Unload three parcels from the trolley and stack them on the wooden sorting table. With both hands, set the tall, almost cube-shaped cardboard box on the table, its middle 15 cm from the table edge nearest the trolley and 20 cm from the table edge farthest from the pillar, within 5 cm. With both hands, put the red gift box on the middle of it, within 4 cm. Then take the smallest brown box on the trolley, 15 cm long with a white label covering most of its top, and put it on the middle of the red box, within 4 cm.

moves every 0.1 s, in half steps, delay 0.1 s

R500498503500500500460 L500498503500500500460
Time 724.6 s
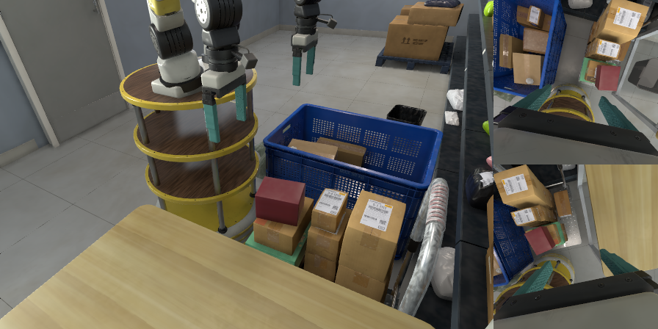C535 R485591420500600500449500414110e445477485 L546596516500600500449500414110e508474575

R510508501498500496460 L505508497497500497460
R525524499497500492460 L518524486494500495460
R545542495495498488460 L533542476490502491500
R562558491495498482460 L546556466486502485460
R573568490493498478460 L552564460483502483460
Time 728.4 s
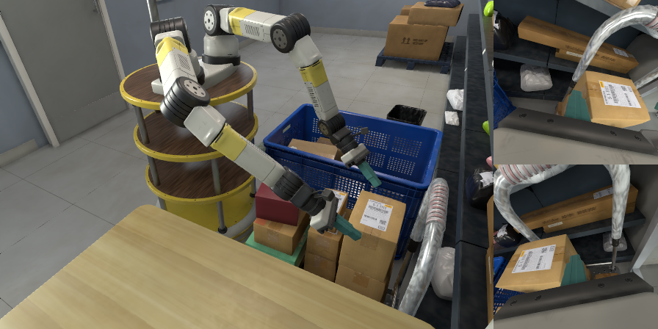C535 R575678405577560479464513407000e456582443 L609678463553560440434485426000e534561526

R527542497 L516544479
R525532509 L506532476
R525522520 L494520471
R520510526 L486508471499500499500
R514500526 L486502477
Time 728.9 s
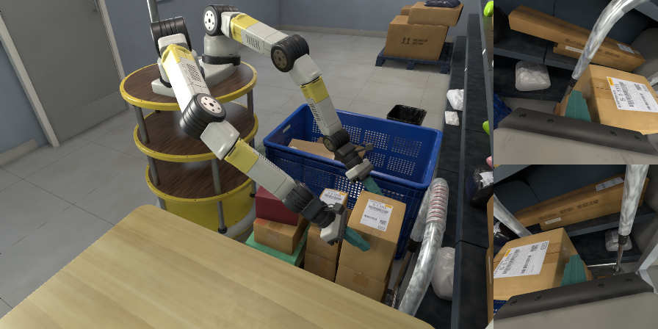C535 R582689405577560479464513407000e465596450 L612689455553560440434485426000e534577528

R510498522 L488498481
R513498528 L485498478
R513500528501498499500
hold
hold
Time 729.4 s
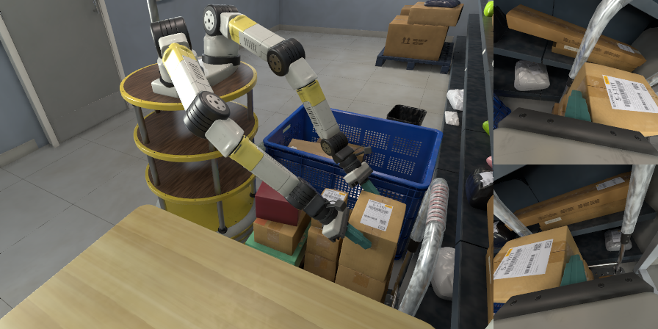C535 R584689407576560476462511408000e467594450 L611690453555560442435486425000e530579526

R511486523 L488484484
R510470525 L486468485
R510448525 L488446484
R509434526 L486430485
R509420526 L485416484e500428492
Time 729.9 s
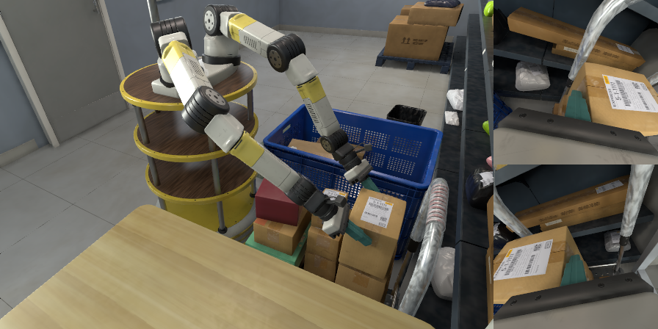C535 R584684407576560476461511408000e467588447 L610685453555560442435487425000e530573524

R507416525 L485410484e498424496
R509426526 L486418485e501434501
R509442526 L488436484e502452504
R510466525 L488460484e504478504
R511486523 Le504496504
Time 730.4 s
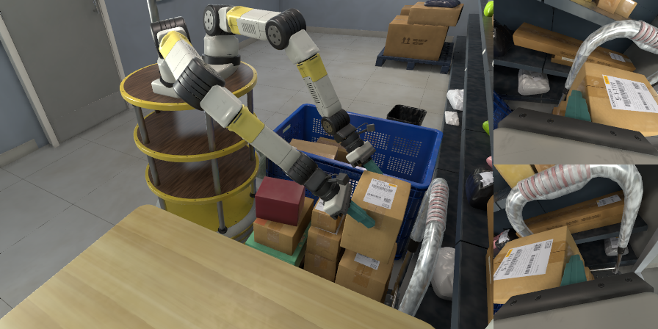C535 R583666408576561475461511408000e466568443 L610667453555560442436487425000e529554523

hold
hold
hold
R511494523 Le491510492
Le476516481
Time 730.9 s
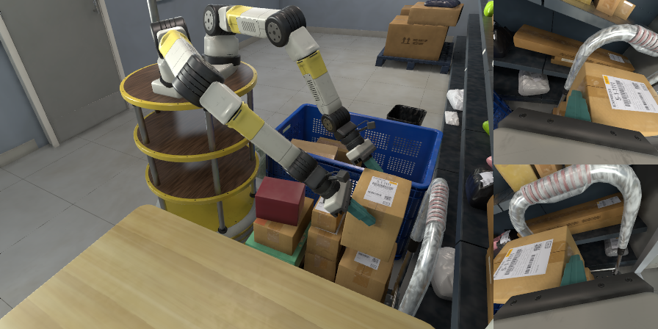C535 R583665408576560476462511408000e466567443 L610666453555560442436487425000e529553523

Le469520478
Le466522478
Le466524478
R508482524 L486476482e475506486
R504462522 L483458483e487480494
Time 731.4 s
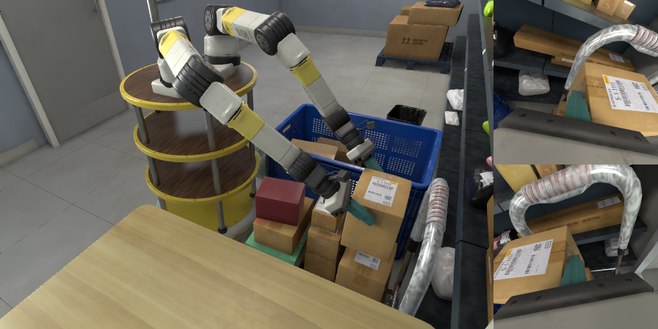C535 R583665408576560476462511408000e466567443 L610665453555561442435487425000e520557516

R495440520503496497500 L475436477494506500500e489454498
R483424517 L465418474494508500500e484436499
R465414509503500497500 L448408465494510500500e474426499
R449412503504502498500 L435408455494512500500e466424499
R437418495504502498500 L422414446496512502500
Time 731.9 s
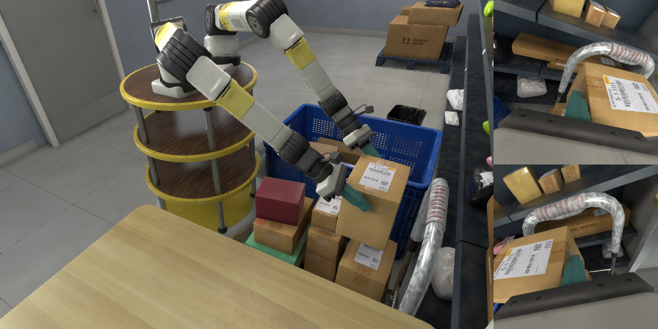C535 R575648406575560473459511409000e460551441 L603648451553560441434487427000e513543515

R429426490503504497500 L416420441494514500500
R426430487503504497500 L410426438494516500500
R426432487503504497500 L410428438494516500500
R424434489503504497500 L410428438494516500500
R424434489503504497500 L409428440494516500500e456454507
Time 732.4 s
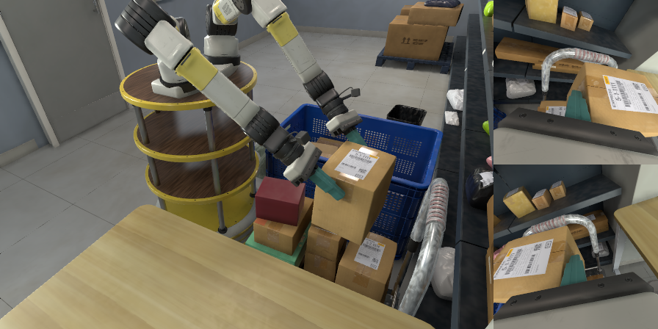C535 R552629398573560467451511413000e441532442 L584630439548561436427487433000e501525515

R426434487501504499500 L406430440494516500500e455458508
R424436486501504499500 L403432440496516502500e459460509
R421442486503506497500 L402436439496516502500e461464511
R417446485503506497500 L397440438493516502500e462470509
R414452485503504497500 L393446439493516502500e464474508
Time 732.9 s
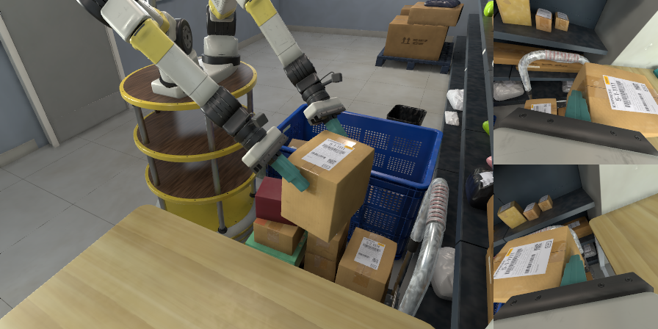C535 R526614389569560460443511419000e421518448 L562615427541561433421487440000e489513518

R413456486503504497500 L392450441494516500500
R411462485503506497500 L390456440494516500500
R411466485501506499500 L388462440494518500500
R409472485501506499500 L385468440493518502500
R409478485503506497500 L382470443495516503500
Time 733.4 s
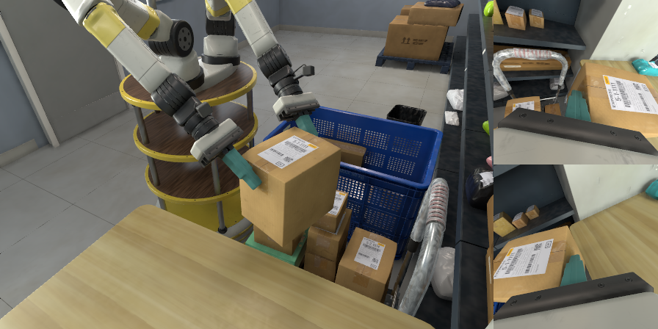C535 R498605380565560453435511425000e401511456 L538606414534561429415487448000e478507520

R407484487503506497500 L379476443496516502500
R407490487503506497500 L378482444494518500500
R407494487503506497500 L378488444493518502500
R407496487503506497500 L378490444495518503500
R409498485501506499500 L377490446495518503500
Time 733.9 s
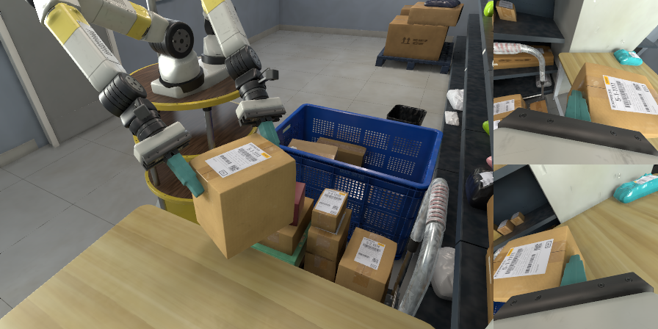C535 R468603372559560447427512432000e382513465 L512603402527561425411487457000e467509519

R410498487501504499500 L377490449493516502500
R414498488503504497500 L378492450495516503500
R417498488501506496500 L383490451495516503500
R426498490501504496500 L390490455495516503500
R431498490501504496500 L394490459495516503500
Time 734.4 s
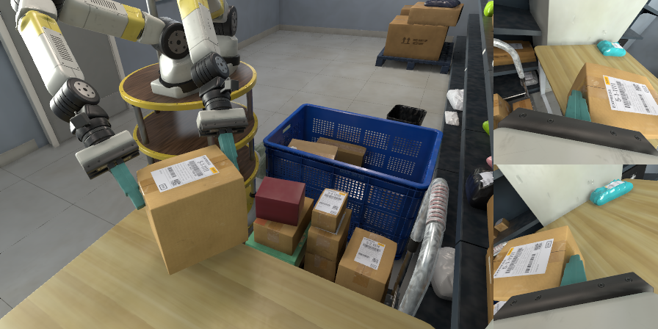C535 R442603366554560441421511439000e368518473 L488604391520561423407487465000e458515516

R439500491501504499500 L402492463495514503500
R446502492501502499500 L407494465495514503500
R456512495501500496500 L419504470495512503500
R470524497501500496500 L431516476495510503500
R486534501 L445528483
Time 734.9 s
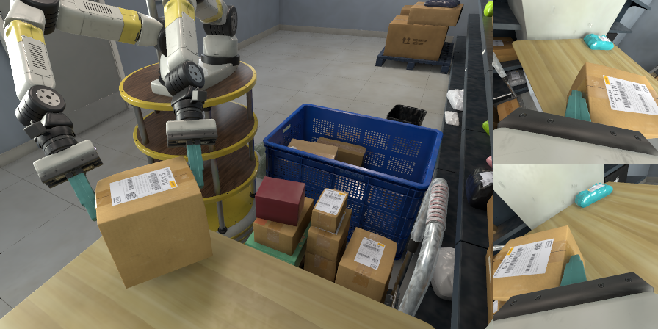C535 R420607361550560437417512445000e360525478 L468607382514561422405487473000e453522514

R502538504 L460530488495508503500
R512536508 L470526492
R518532510 L474522496
R519524512 L476516497
R519518512 L477510496
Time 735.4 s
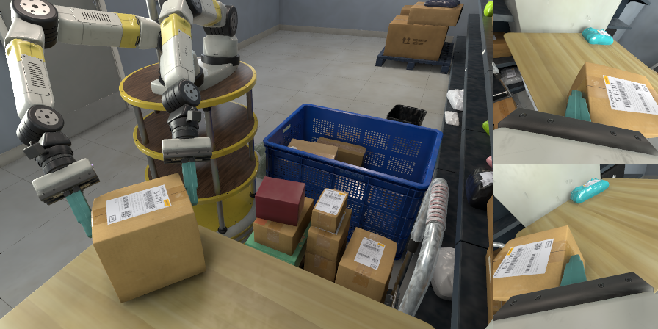C535 R416616360549560437417511446000e357534477 L464616381513561421404487475000e450531511

R520508510 L477500496
R520504510503496497500
hold
hold
R509506505 L490500502
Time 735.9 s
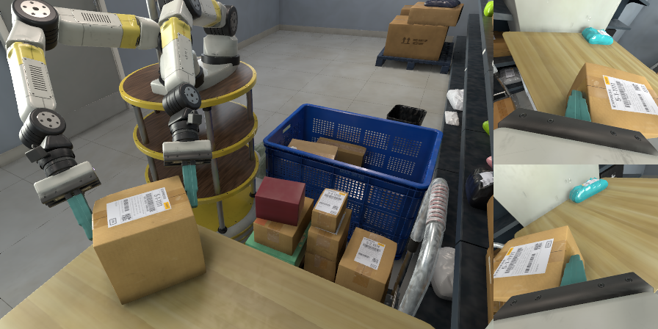C535 R416618360549560436416511447000e357535476 L464618380512560421404487475000e449533510

R496504499 L503498508
R477498493 L519494517
R461484489e496510502 L533482527
R462458501e495484512 L527454530
R472432513e497462521 L512432532
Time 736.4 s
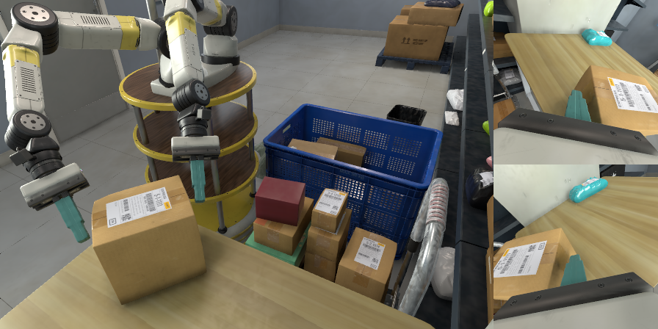C535 R411617358551560438417513445000e356538477 L468617383510559420404485477000e452528511

R477416520e499448528 L502418531
R477414523 L499416531
R481426518 L499428526
R488448513 L498446520
R493472507 L501472511
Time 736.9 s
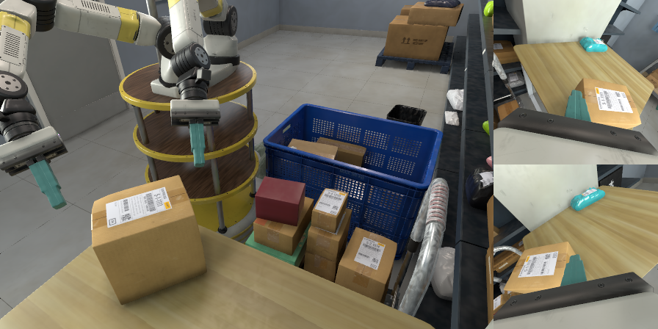C535 R404596362551560438417513445000e355524485 L470595391510559420404485477000e454510520

hold
hold
R500498503
R504496504 L502496504
R520496510500496500500 L513496512500498503500
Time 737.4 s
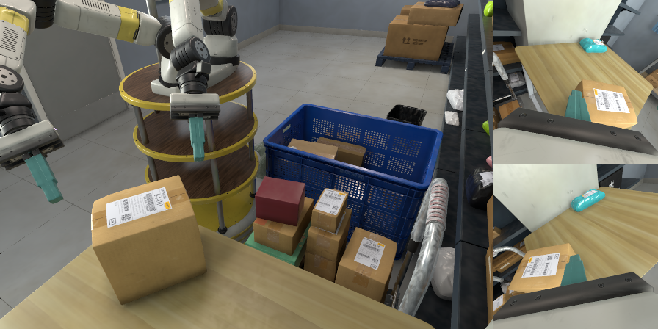C535 R404594362551560438418513445000e355523486 L470594392510559420404485477000e455507521

R543496517501492501500 L531494522499496504500
R572494524503488503500 L551492533497494506500
R591492530503486503500 L563492540499494507500
R601492534504486504500 L570492544500494508500e542472516
R605492535506484503500 L573492547499492510500e543474517
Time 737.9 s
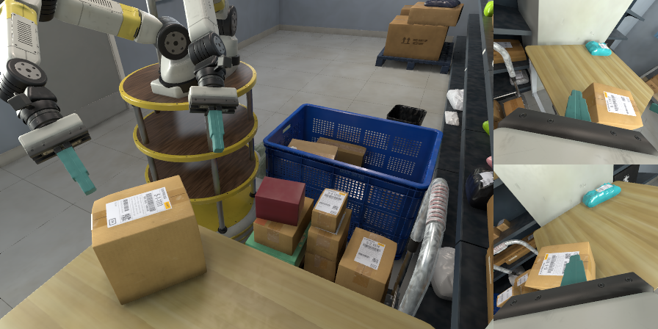C535 R422593368555563445423513438000e359518484 L482592399510559420406480473000e461501524

R607494537506484503500 L574492550498492509500
R606496538506482503500 L572494548498492509500
R606498541506482503500 L572500551499492510500
R603504544504482504500 L570506554499492510500
R602512545504482504500 L567512557498492509500
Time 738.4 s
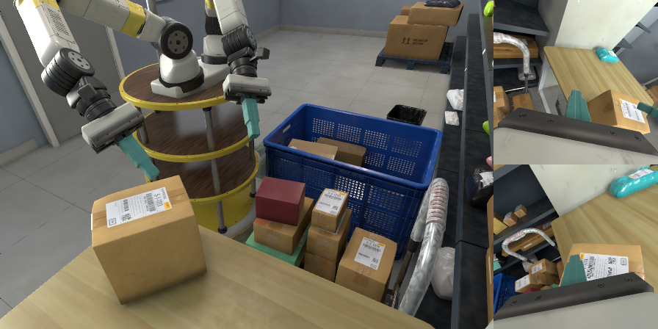C535 R452593378561567458434515427000e371510477 L503592412511559420410471466000e474494530

R598520550506482503500 L564520560498492509500
R594528551506482503500 L560528565499492510500
R590536556506482503500 L555538568499492510500e537500506
R584546559506482503500 L548548570499492510500e530508497
R576554560504482504500 L542556573499492510500
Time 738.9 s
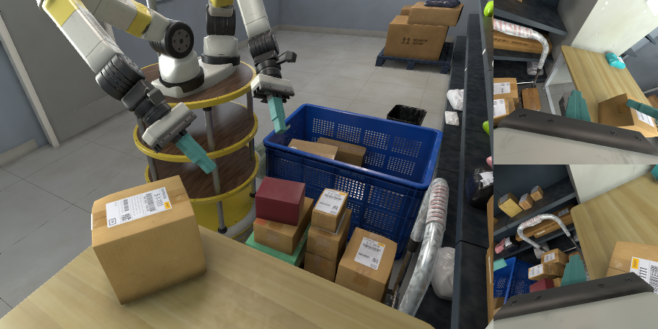C535 R478601391565571473447517417000e382508468 L520600429512559420416463460000e486491534

R569562561504482504500 L538564574498492509500
R562568563506484503500 L531570573498492509500
R550574564506484503500 L521576572499492507500
R543576563504484504500 L518580573499492507500e528546469
R536580562504486504500 L514584571499494507500e531556466
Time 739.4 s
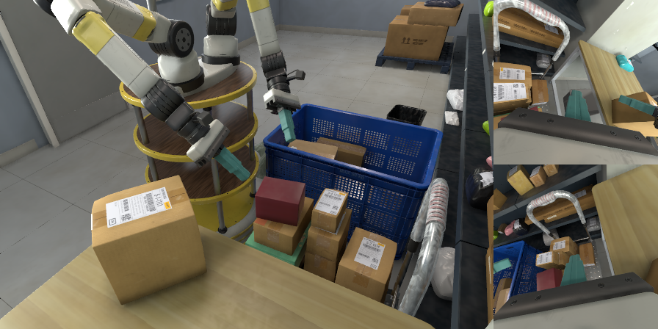C535 R496621408566574487460520410000e392515458 L528619449513559420423455454000e494497530

R532582561503488503500 L508586569499494507500e535562464
R530582559503488503500 L505586569499494507500e538570467
R529582561503486503500 L504586568499494507500e539576468
R527582559503486503500 L507586568499494507500e544582472
R527582559506488503500 L505586569499494507500e545588476
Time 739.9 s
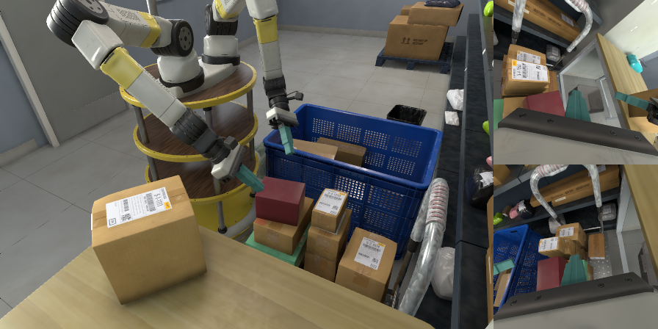C535 R505644424565576498472522407000e401528448 L531644468514559420429450450000e504515521

R529582558504488504500 L505586569499494507500e546592482
R527582557503488503500 L505584566499494507500e546596488
R524576554503488503500 L505578561499494507500e545592495
R521566548503490503500 L502570555497496506500e538584499
R516550539501492501500 L503554545499496504500
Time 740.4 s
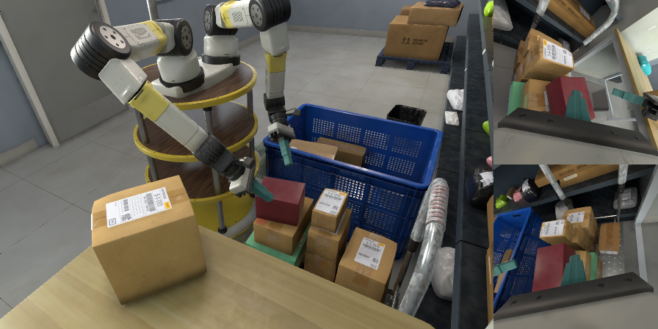C535 R513667439563577509482525405000e412545440 L532667485514559421436445447000e516540517

R511536526501494501500 L502538531
R506518514 L501518517499498501500
hold
hold
hold
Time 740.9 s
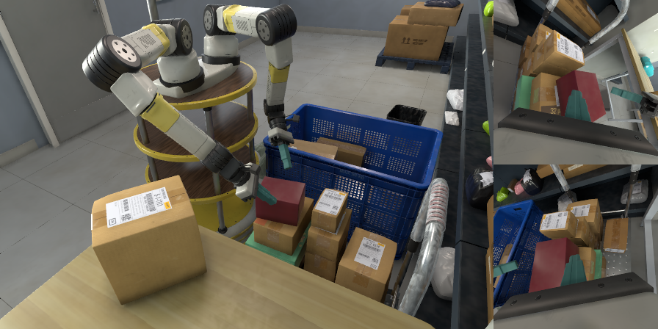C535 R515674444562577512485526405000e417553438 L533674491515559420438443446000e521551518

R500518506 L497518497
R500538508 L497540492
R502550510 L497552492e495550493
R503550511500502500500 L497554492e493550493
R505542518 L492546485
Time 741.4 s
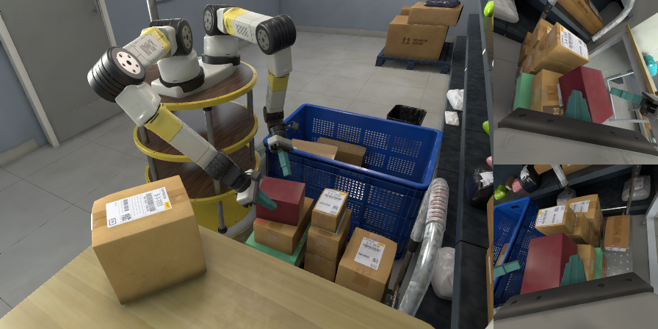C535 R515682445562577512485527405000e418559438 L532683489515559420438443446000e521558517

R509532526 L490534478
R510518531 L490518475
R509506529 L490506475503502500500
R509500526 L490500478
R505500521 L490498481500500500500
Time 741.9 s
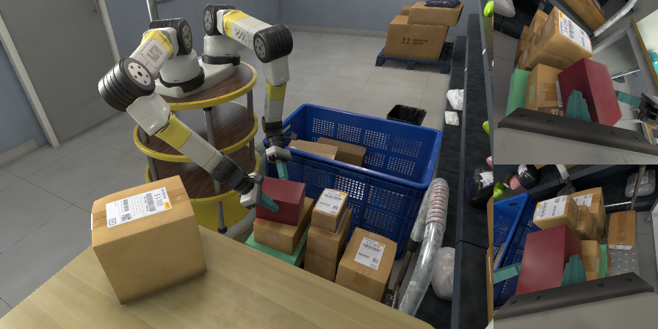C535 R518689451562577511484526405000e423566438 L530690483514560421437444446000e519564516

R507500522
L492498485
L492498485
hold
R505498521
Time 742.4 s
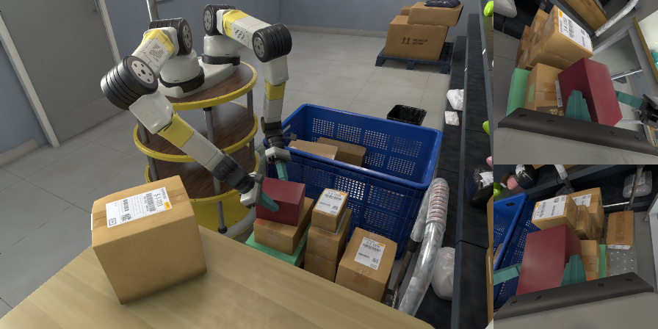C535 R518689451562578509483525405000e425564437 L530690482515560422438444445000e518564515

R505496521 L494494486
R505488521 L494486486
R505478521 L494476486e493484496
R505466521 L492464485e491472495
R507456519 L492452485e494462497
R505446521 L494444486e497452500
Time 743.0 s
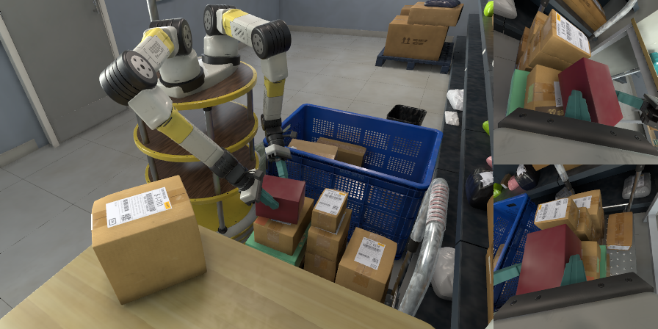C535 R518685451562578509483525405000e425560437 L530686482515561422438445445000e517560515

R505444521 L494440486e496448502
R505450521 L492446485e495454503
R505460521 L492456485e496464502
R505476521 L494474486
L494488486
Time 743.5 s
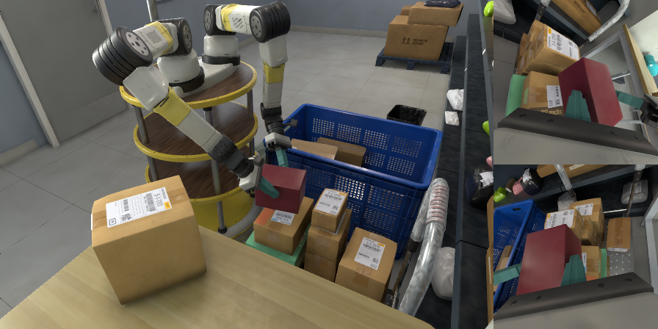C535 R518673451562578509482524405000e425548438 L530674482516561422438445445000e516547515

hold
hold
R499480513 L487476478494504500500
R490462505504498498500 L481458470496506502500
R481442497504502498500 L475438459496508502500
R477426490504502498500 L468422452496508502500e468426503
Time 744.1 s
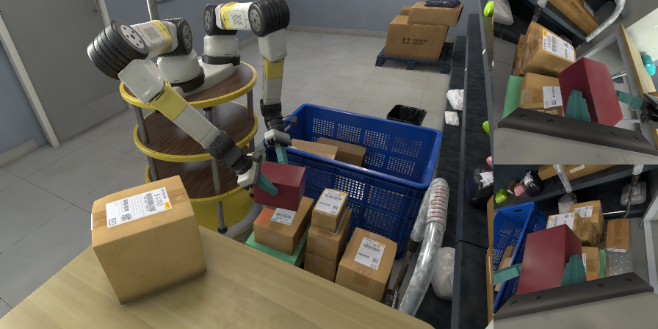C535 R516668450562578508482525405000e422544439 L529669481514561422437445445000e515542516

R471412485504502498500 L462408447496510502500e458412508
R468404482504504498500 L460400443496510502500
R468402479504504498500 L460396440494510500500
R468402479504504498500 L457396440494510500500
R466402481505504497500 L457396440496512502500e458410538
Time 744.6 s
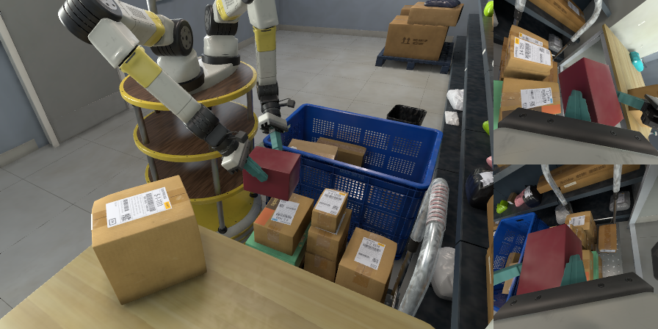C535 R508647441562578504476524406000e408524447 L522649471510561421435444449000e506518520

R466400481504504498500 L456394442496512502500
R468400479504504498500 L456394442494512500500
R469402480504502498500 L456396442494512500500
R468402479504504498500 L456396442494510500500
R466402478504504498500 L453394442494510500500e472444550
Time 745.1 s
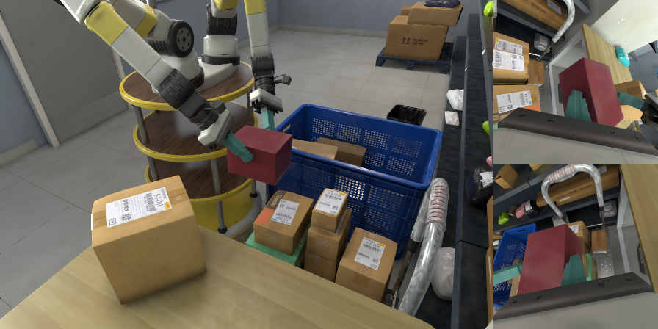C535 R496618429563578499468524408000e394507462 L512620458503561421431444455000e497495534

R466404475505504497500 L451394438494512500500e477452547
R463408472505504497500 L448398435496514502500e487462542
R461412468504506498500 L444404431496514502500e495474533
R457416464504506498500 L441410425494514500500
R451424459504508498500 L435418420494516500500
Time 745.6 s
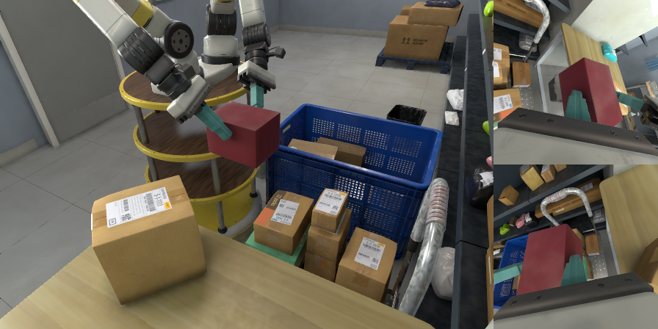C535 R483593417562578494460525412000e386497476 L502595444496561421427444460000e492482547

R447434455504510498500 L430426416494516500500
R446446452504508498500 L429436415494516500500
R448458453504508498500 L426448415494518500500
R454468456504508498500 L431460422495516503500
R458478463504508498500 L434468427495514503500
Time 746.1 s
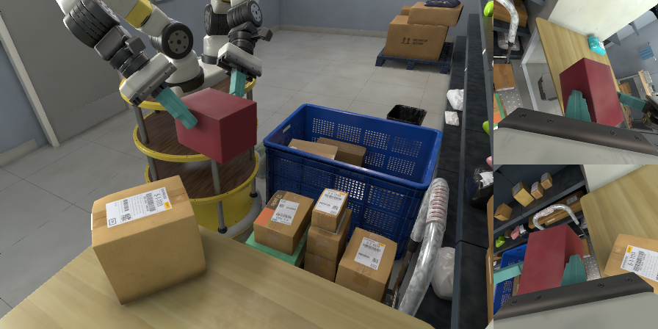C535 R465577400561578487450525417000e383494482 L488579424487562422422445469000e499484547

R461484463503506497500 L435474429493516502500
R458490460503506497500 L432478426493516502500
R455494454503508497500 L426484421495516503500e540590437
R449496449504510496500 L422488417495518503500
R452498452504510496500 L425490419495516503500
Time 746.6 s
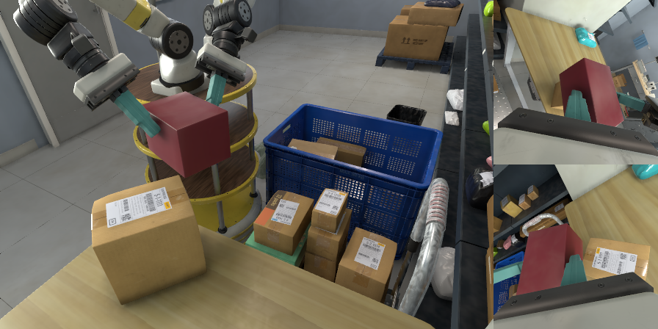C535 R449573384559578480441524423000e381498479 L475575405479561424419445478000e512500536

R456500456503508497500 L428494428496516504500
R464500462503506497500 L433496437496514504500
R473500468501504496500 L440498444496512504500
R479502473501504496500 L444498452495512503500
R485506478501504496500 L448502459496510504500
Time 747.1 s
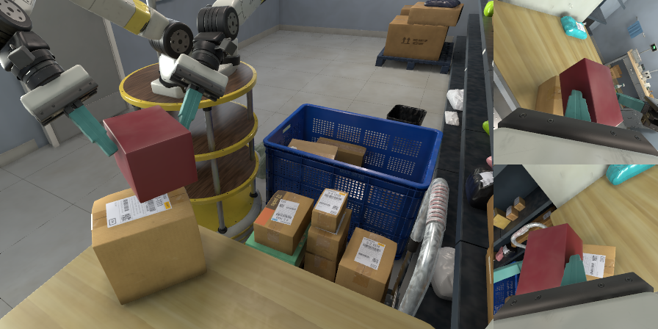C535 R434574369557578474433525430000e380505473 L462576387470561427418444487000e510521520

R488516484503502497500 L454512464497508503500
R491524486503500497500 L457524470497508503500
R498532493501500496500e490538478 L463532478
R507536501 L471536487
R513534506 L476532494497504503500
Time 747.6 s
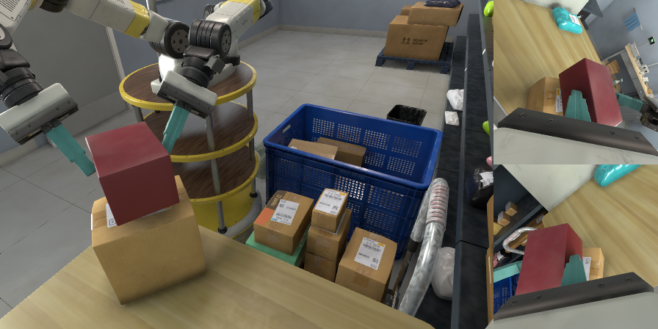C535 R426580362555578471429525434000e379511469 L455582378466561428418444492000e502534513

R516530509 L477528498
R518524510 L479522500
R516518512 L477514501
R516508512 L477506501
hold
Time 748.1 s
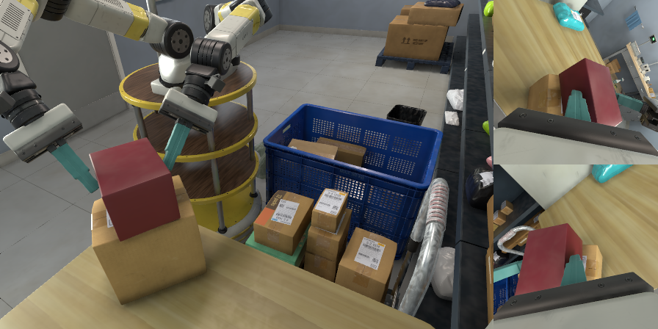C535 R426588361555578470429525434000e377515467 L455589377465560428417444493000e502538511

hold
hold
hold
R509498505 L489498506
R497498497 L501498514
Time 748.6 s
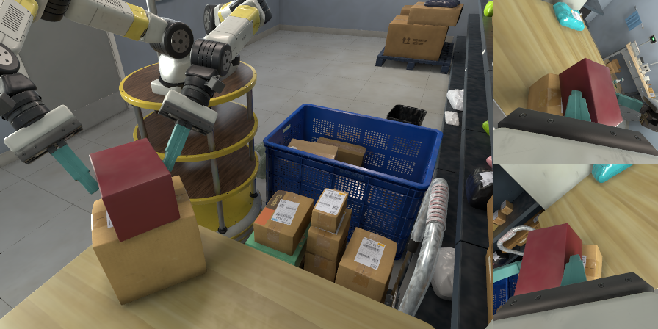C535 R426589361555578470429525434000e377515467 L455590378465560428418444493000e502539511

R481492491 L515492522e530500511
R467484486 L526484528
R466462496 L520462531
R471440509 L506440532
R473424516 L498426533
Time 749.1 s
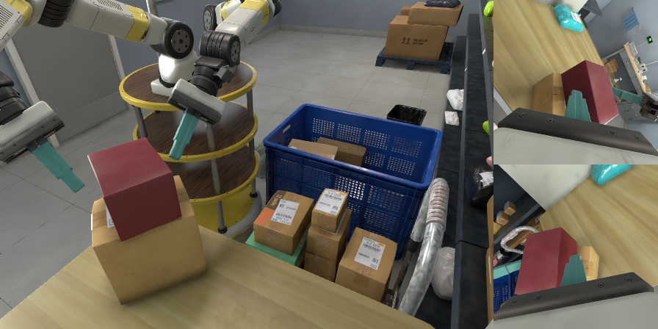C535 R419583359557577472431527433000e377518465 L459584383464559428418443494000e510534516

R476422518 L495424530
R480436517 L496436526
R484454512 L497452521
R492474506 L498474511
hold
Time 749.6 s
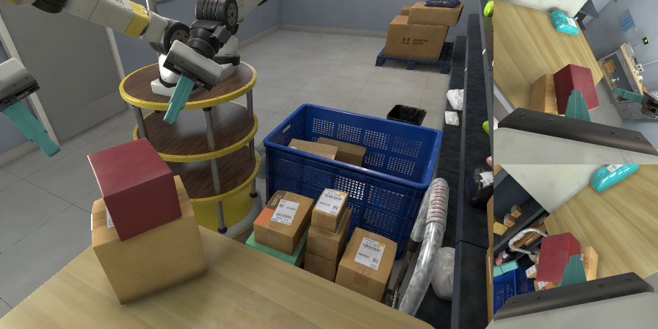C535 R414567362557577472431527433000e378511470 L458568390464559428418443494000e512521522

hold
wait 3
L499498504
hold
L499496504
hold
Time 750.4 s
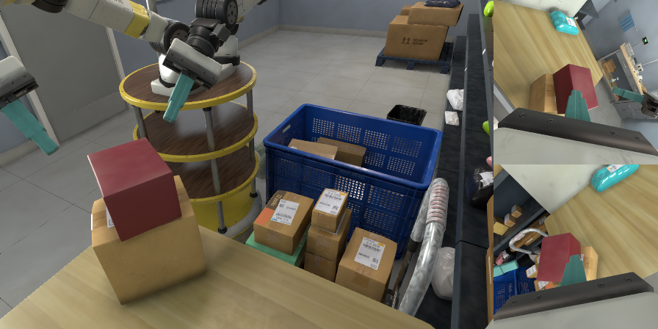C535 R414567362557577472431527433000e378511470 L458568390464559428418443494000e512520522

L499498504
hold
R512496508501502501500 L509498511e509504502
R531494514501506501500 L523496523503498497500e519496512
R554492524503510503500 L542494537505496497500
R575492533504514504500e523450526 L558492552508496497500
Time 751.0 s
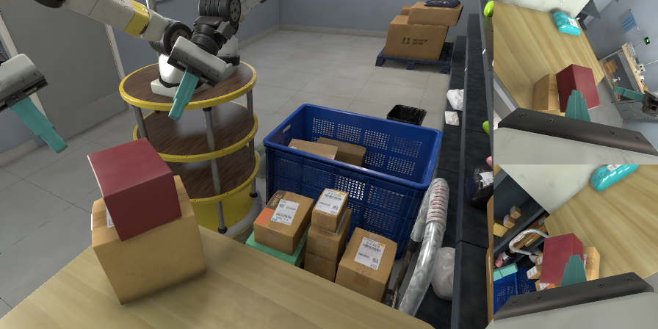C535 R417567363556578472429527434000e379508471 L460568392465560428418444493000e514519524

R590492538506516505500 L571492561510494495500
R596492540506518505500 L576494565511494494500
R599494540506520505500 L575496567512494495500
R599498543506520505500 L575496570512494495500
R597504544506518505540 L575498570514494494540e535480550
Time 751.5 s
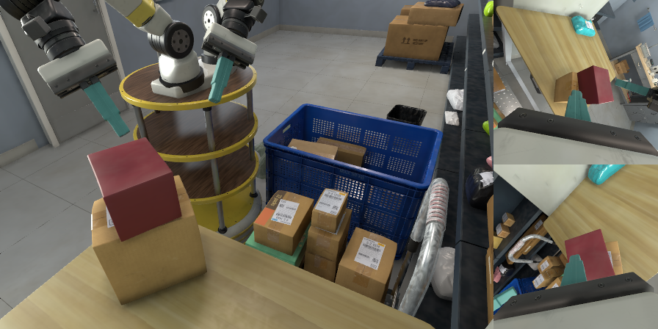C535 R445565373546583467418526450000e390492479 L481567409472569433416449482000e525510537

R596510546506518505540 L573500571512494495540e535484550
R595518544506518505540 L571502571512494495540e531482552
R592524547506518505540 L568504574514494494540e526480552
R589530547506518505540 L567508576514494494540e524482551
R588534549506520505540 L565510574512494495540
